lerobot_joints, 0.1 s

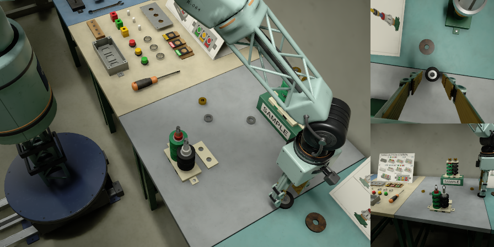R joints 53 66 66 0 48 -143, 630 -787 52, 0 0 -100, -100 0 0, 70. Torso joints 227. Camera 159 -1014 970, 29 52 -81, 87 -49 0
{"j1.pos": 52.7, "j2.pos": 66.3, "j3.pos": 66.2, "j4.pos": 0.1, "j5.pos": 47.5, "j6.pos": -143.0, "grip.pos": 40, "t1.pos": 226.7}

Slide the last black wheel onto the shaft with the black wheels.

{"j1.pos": 52.7, "j2.pos": 66.8, "j3.pos": 65.9, "j4.pos": 0.2, "j5.pos": 47.2, "j6.pos": -143.1, "grip.pos": 40, "t1.pos": 226.7}
